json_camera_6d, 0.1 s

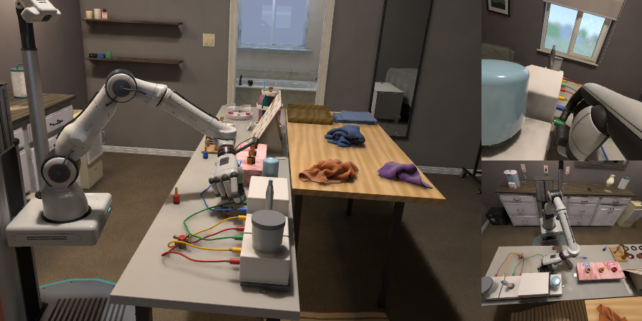R 4 157 1435, 29 96 0, -23 7 -97, 0, tips 25 50 154, 26 79 157, 9 64 89, -14 62 79, -31 59 72. Base. Camera 672, 4 -94 -34
{"arm": {"position": [0.004, 0.157, 1.435], "rotation": [0.928, -0.285, -0.238, -0.228, 0.069, -0.971], "gripper": 0.000, "thumb": [0.025, 0.050, 0.154], "index": [0.026, 0.079, 0.157], "middle": [0.009, 0.064, 0.089], "ring": [-0.014, 0.062, 0.079], "little": [-0.031, 0.059, 0.072]}, "base": [0.000, 0.000, 0.000]}

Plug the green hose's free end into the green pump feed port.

{"arm": {"position": [0.006, 0.157, 1.435], "rotation": [0.928, -0.283, -0.240, -0.231, 0.068, -0.971], "gripper": 0.000, "thumb": [0.028, 0.066, 0.147], "index": [0.029, 0.064, 0.148], "middle": [0.009, 0.064, 0.089], "ring": [-0.015, 0.061, 0.079], "little": [-0.031, 0.060, 0.072]}, "base": [0.000, 0.000, 0.000]}
